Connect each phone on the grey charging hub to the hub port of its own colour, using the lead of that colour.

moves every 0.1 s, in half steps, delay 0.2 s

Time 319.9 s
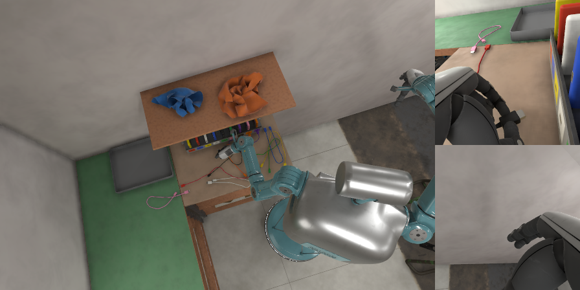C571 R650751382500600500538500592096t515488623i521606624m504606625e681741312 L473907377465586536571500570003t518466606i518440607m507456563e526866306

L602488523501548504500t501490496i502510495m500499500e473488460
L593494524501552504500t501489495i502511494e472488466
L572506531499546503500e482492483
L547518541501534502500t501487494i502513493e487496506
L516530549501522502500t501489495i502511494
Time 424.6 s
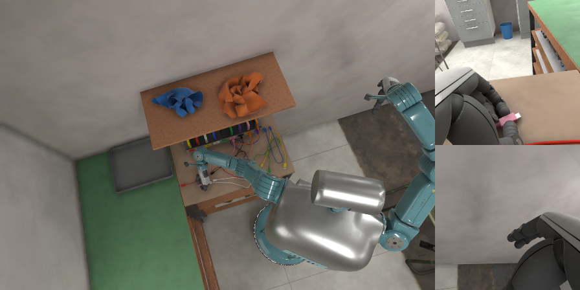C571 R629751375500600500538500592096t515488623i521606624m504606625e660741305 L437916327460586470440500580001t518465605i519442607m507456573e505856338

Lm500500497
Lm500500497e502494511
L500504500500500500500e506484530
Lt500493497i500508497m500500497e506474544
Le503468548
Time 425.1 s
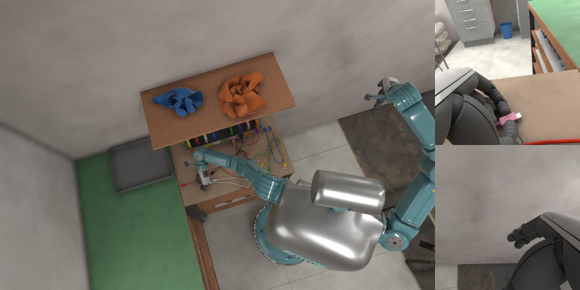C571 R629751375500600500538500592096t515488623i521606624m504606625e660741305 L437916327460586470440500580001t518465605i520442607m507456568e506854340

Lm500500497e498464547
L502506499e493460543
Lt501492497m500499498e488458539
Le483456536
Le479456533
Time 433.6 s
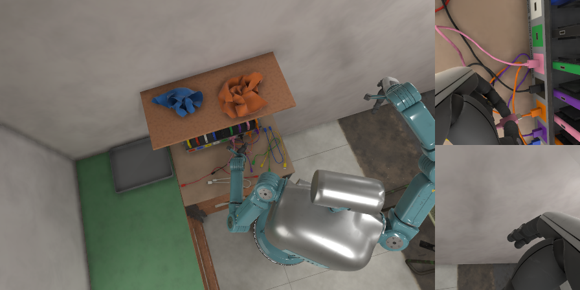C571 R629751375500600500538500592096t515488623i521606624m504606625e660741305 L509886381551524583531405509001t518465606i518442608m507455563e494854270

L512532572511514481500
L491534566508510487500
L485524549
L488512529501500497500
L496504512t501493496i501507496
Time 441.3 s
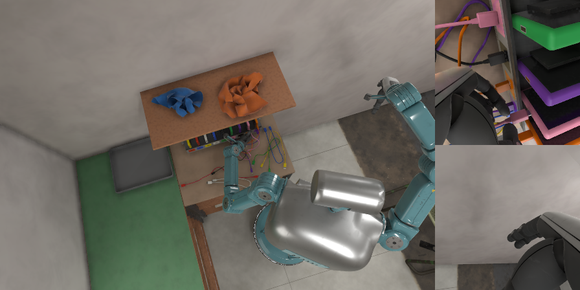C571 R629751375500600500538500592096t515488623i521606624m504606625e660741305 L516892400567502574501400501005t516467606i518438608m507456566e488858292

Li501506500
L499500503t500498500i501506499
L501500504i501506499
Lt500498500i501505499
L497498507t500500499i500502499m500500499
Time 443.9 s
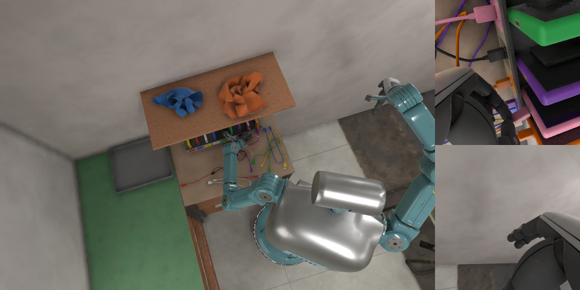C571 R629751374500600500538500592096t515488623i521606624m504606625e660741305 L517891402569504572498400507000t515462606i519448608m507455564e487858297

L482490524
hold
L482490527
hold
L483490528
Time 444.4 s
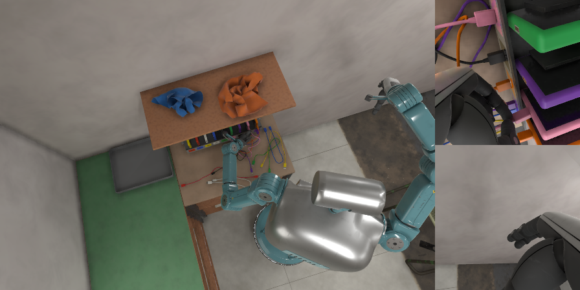C571 R629751374500600500538500592096t515488623i521606624m504606625e660741305 L516891401569504572498400507000t516462606i519448608m507455564e487858296

hold
hold
L488494522509498503500t503491495i502511493
L494498513513498506500t503497498i501503496m499500502
L499500506t502504500i499493499m499501507
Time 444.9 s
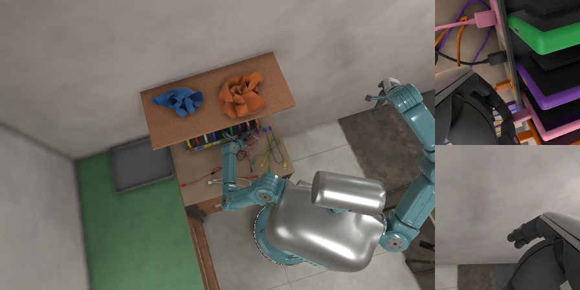C571 R629751374500600500538500592096t515488623i521606624m504606625e660741305 L516892401569503572499400506000t516462605i519448608m507455564e487858296

L502502499t502507502i499490500m500502509e499498491
L498504489502500499500t501508503i498490501m500500504e495496489
L492502481i499493501m500500502
L485496471501504502500t500502500i499498500m500500502
L484492465499510506500t500500499m500500502
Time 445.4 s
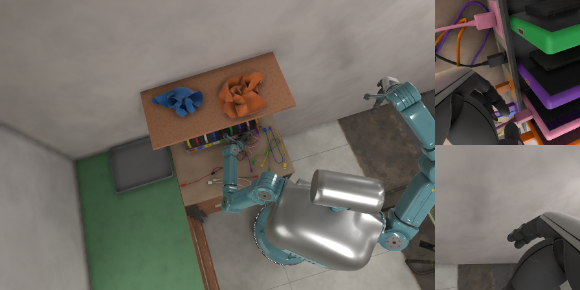C571 R629751376500600500538500592096t515488623i521606624m504606625e660741305 L515892400568501573500400501006t518468607i518438608m506456571e487858293

L490482461495526511500i500501500m500500502
L499470460492542517500m500500502
L505466461494554523500
L509468463495560525500
L505478472499562527500t500498499i500502499m500500499
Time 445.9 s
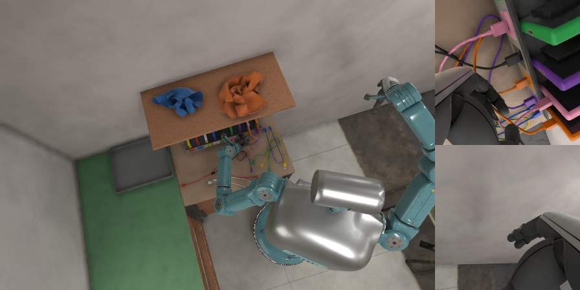C571 R629751375500600500538500592096t515488623i521606624m504606625e660741305 L514888390582511556511401504007t518469606i518437608m506457574e480852290

L504490481505562526500t500499500i500501500m500499500
L500498486510562525500t500498499i500502499m500500499
L499498488513560523500t501496499i501504499m500500498
L499498488516560523500t500500501i500501500m500500501
L499500488517560522500t500501501i500499501m500500501
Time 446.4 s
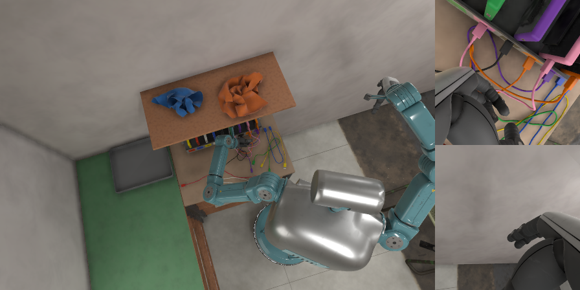C571 R629751375500600500538500592096t515488623i521606624m504606625e660741305 L515885382595532507532406488005t518468606i518438607m506457574e468841301

L501500490519560518500
L502500489520560515500
L501500487523562513500
L501500487525562512500
L502500489526560509500
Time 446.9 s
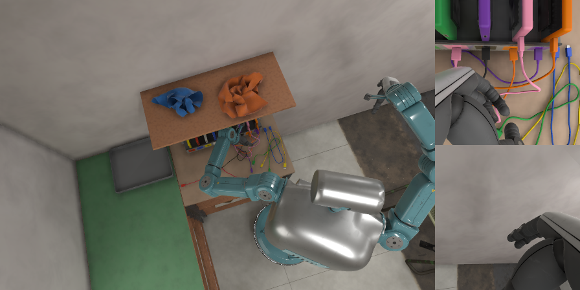C571 R629751375500600500538500592096t515488623i521606624m504606625e660741305 L515885377579550465532417454005t518468607i518438608m506457574e463834311

L502498489526560507500
L502498489528560503500
L501500487528560498500
L503500486527560497500
L504500488526560495500
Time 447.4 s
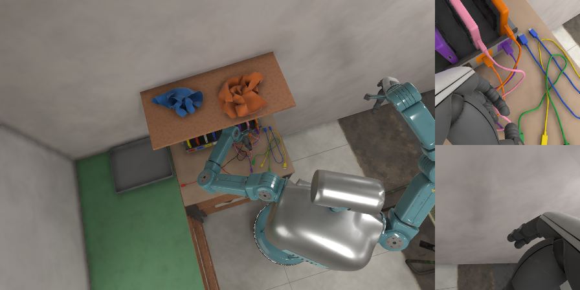C571 R629751375500600500538500592096t515488623i521606624m504606625e660741305 L514886373549566443502434425005t518468607i518438608m506457574e462830315

L502500489525560490500
L502500489525560488500
L502500489524560486500
L503500486522560483500
L503500486518560481500
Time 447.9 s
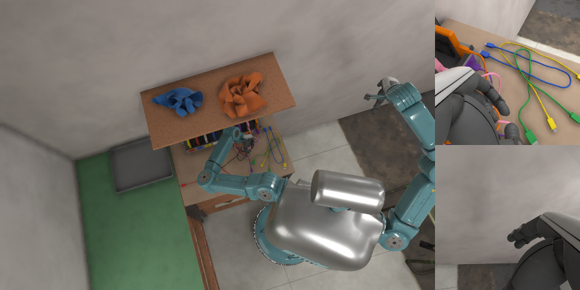C571 R629751375500600500538500592096t515488623i521606624m504606625e660741305 L514886370522577441455454423005t518468607i518438608m506457574e462830315

L503500486517560479500
L503504486514558478500
L502512482513554479500
L502532474509546482500
L502552467506538484500
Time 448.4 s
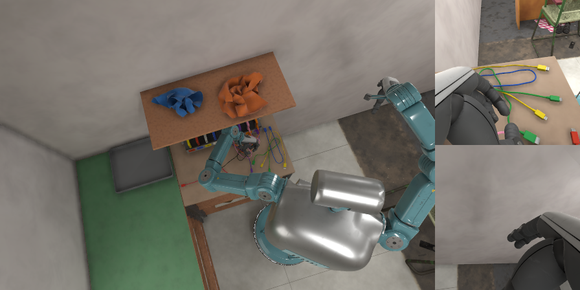C571 R629751375500600500538500592096t515488623i521606624m504606625e660741305 L514887366506585447413479457005t518468607i518438608m506457574e464832318

L500564461503532486500
L502564460503528486500
L502554467502522489500
L502540477503516493500
L499522488501510497500
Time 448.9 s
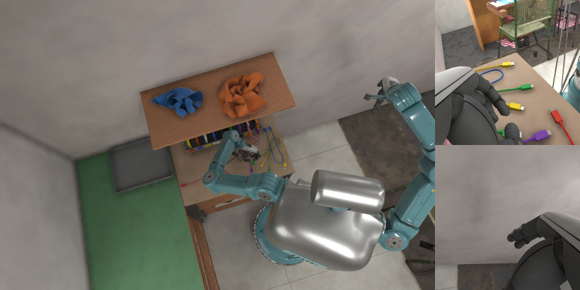C571 R629751375500600500538500592096t515488623i521606624m504606625e660741305 L514901357502586449402491481005t518468607i518438608m506457574e467838316

L499508496
hold
hold
hold
L497510492501498497500
L496524483501496494500
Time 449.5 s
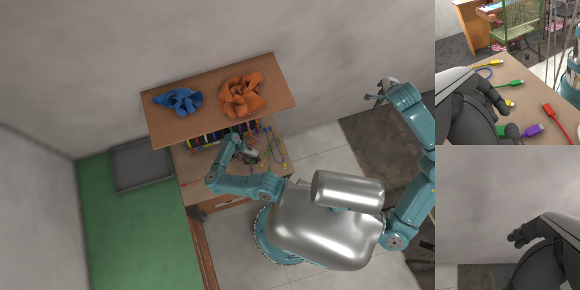C571 R629751375500600500538500592096t515488623i521606624m504606625e660741305 L514905355501586449401494487005t518468607i518438608m506457574e469840316

L496534476502494492500
L498538475502494492500
L499534477501496494500
L502528482
L503520486502500499500
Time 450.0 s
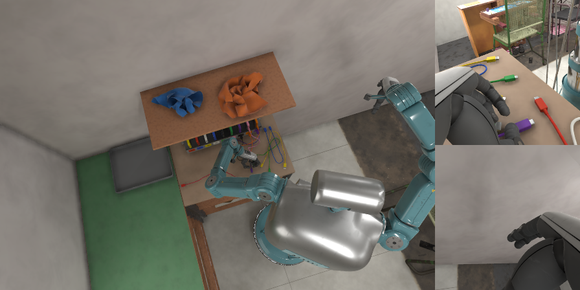C571 R629751375500600500538500592096t515488623i521606624m504606625e660741305 L514912350508586450401499483005t518468607i518438608m506457574e470843311

L501516490t500497500i500503500
L499510496t500495500i500505500
hold
L499508498i500505500
L499510498t499500499i500502499
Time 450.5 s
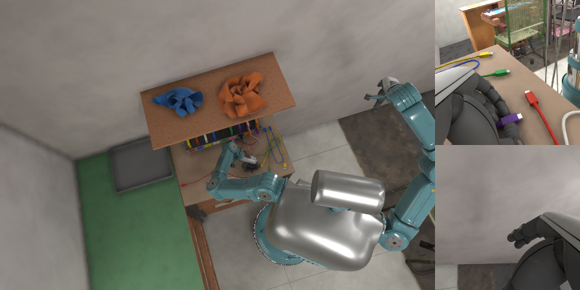C571 R629751375500600500538500592096t515488623i521606624m504606625e660741305 L514916348509587451402501483002t518466606i518440608m506457574e471844309

Lt500496497i501505497m500500497
Lt500493496i501507496
Lm500500497
Li501507497m500500497
L496508498498500501500m500500497
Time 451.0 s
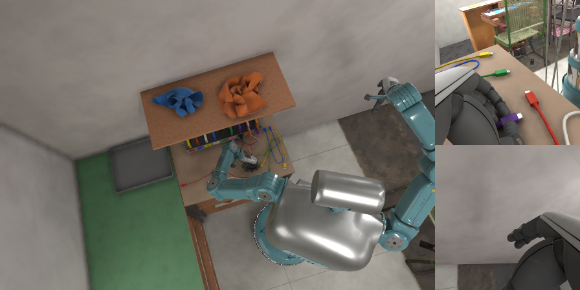C571 R629751375500600500538500592096t515488623i521606624m504606625e660741305 L515916348509587451402501483001t519465605i518442607m507457572e471844309

hold
Lm500500497
hold
L497506499m500500497
L497504499
L496500501m500500497
L496490505
L496476512499496503500
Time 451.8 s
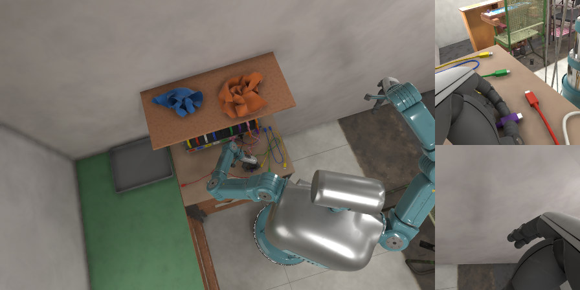C571 R629751375500600500538500592096t515488623i521606624m504606625e660741305 L514916348509586451401500483001t518465606i518442607m507457565e471844309

L495458518497482507500t500495498i501505498m500499499
L496440519496464515500t500497499i501503499
L495432518490450521500
L492432517487442523500t500496498i501504498m500499500
L493448519484440523500t500495498i500505498
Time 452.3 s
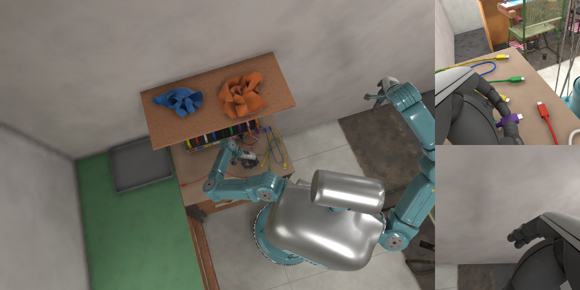C571 R629751375500600500538500592096t515488623i521606624m504606625e660741305 L513906351511586450406492466001t518465606i519442608m507456563e467840307

L493470522483438521500i500506497
L493488522479438519500t501494497i501507496
L493496522477438516500t501493497i502508496
L491496523476438514500t501492496
L491496523475436512500t501493497i501507496
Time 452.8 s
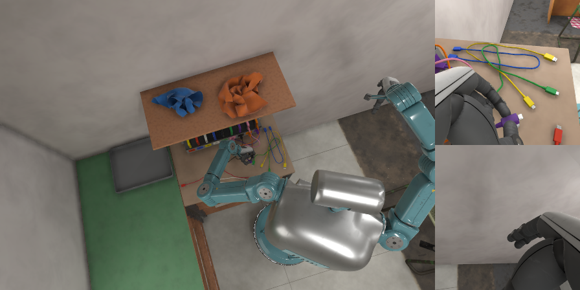C571 R629751375500600500538500592096t515488623i521606624m504606625e660741305 L512896356523581446441467426001t518465606i518442608m507455563e461832301

L491498523472438509500
L493498522473438506500t501492496i501508495
L493498522473438503500
L493496522471438500500t501493496i502507496
L491496523471438496500t501492496i502508496
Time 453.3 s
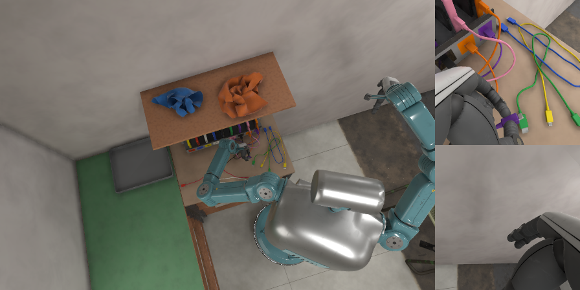C571 R629751375500600500538500592096t515488623i521606624m504606625e660741305 L510895362547571447490445417001t518465606i518442608m507455563e461832301

L493498522474438493500t501495498i501505497
L493498522474438491500t500494497i500506496
L493498522475440488500t501495498i500505497
L493496522476440485500t500495498
L495496521478438481500t500496499i501504498
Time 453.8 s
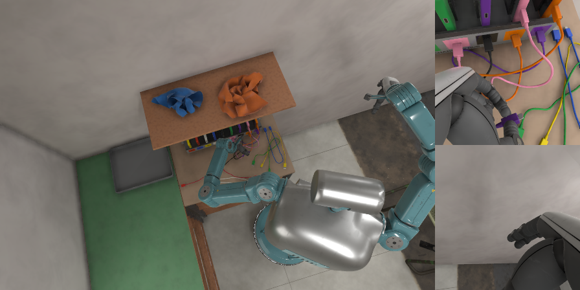C571 R629751375500600500538500592096t515488623i521606624m504606625e660741305 L510894369576555467528425439001t518465606i519442608m507455563e463834300

L495496521481438479500t500495498i501505498
L495498521484438477500t500496498e517518474
L495498521486440476500e519520471
L493498522488440475500
L496496522492438474500
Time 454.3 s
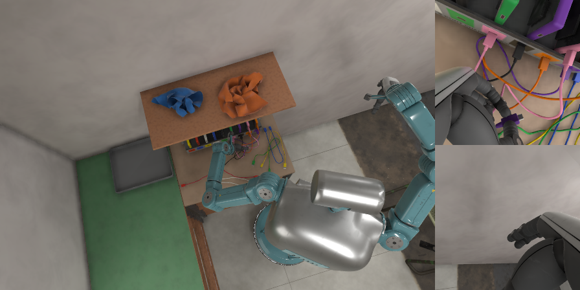C571 R629751375500600500538500592096t515488623i521606624m504606625e660741305 L509892376593536506537411473001t518465606i519442608m507455563e467839295

L496496522497438473500
L495498528498440472500
L491502537501440473500
L489506548504444473500
L485510556506450477500t501495498i501506497
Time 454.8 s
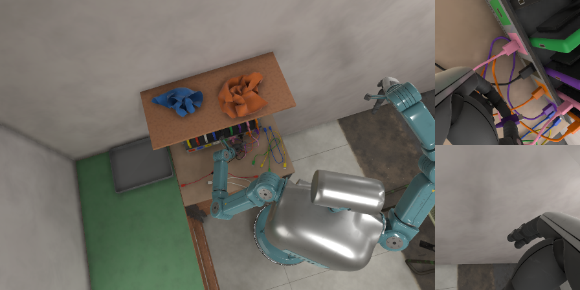C571 R629751375500600500538500592096t515488623i521606624m504606625e660741305 L507891385582515554522402495001t518465606i519442608m507455563e476847285

L487510552504462485500t500496499i500504498
L490506536502480492500t501495498i501505497
L493502519501492497500t501496499i501504498
hold
L499500503t500496498
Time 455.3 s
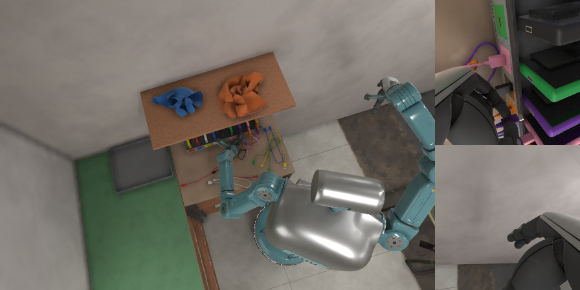C571 R629751375500600500538500592096t515488623i521606624m504606625e660741305 L503892397562502579508400497001t518465606i518442608m507455563e486856286

hold
hold
hold
hold
hold
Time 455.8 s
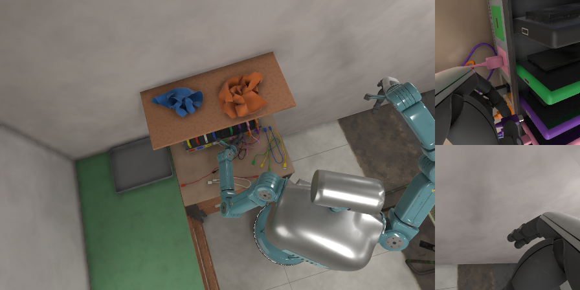C571 R629751375500600500538500592096t515488623i521606624m504606625e660741305 L503892398561502579508400497001t518465606i519442608m507455563e486856287

L498498501491506494500
L497498502482512488500
L494496506478514486500
L493496504479512487500
L497498502488508493500
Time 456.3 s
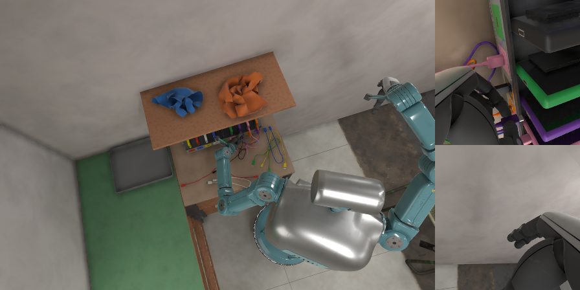C571 R629751375500600500538500592096t515488623i521606624m504606625e660741305 L502892398565505575502400504001t518465606i519442608m507455563e483855290

hold
hold
L500500500500500500500
hold
hold
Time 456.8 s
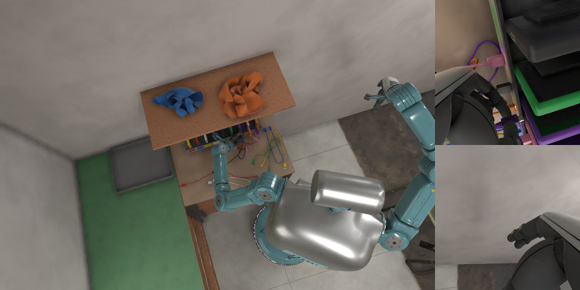C571 R629751375500600500538500592096t515488623i521606624m504606625e660741305 L502892398569507572498401512001t518465606i519442608m507455563e480853295

L499500503497500499500
hold
L499500506497500499500
L499500506
L499498506
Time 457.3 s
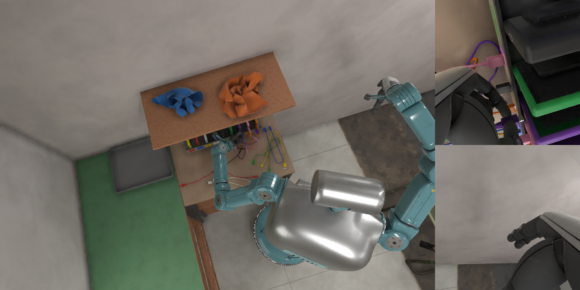C571 R629751375500600500538500592096t515488623i521606624m504606625e660741305 L502892399569508572498401513001t518465606i519442608m507455563e480852296

L499500506
hold
L499500503
Lt501495498i500505497
Lt501494498i500506497
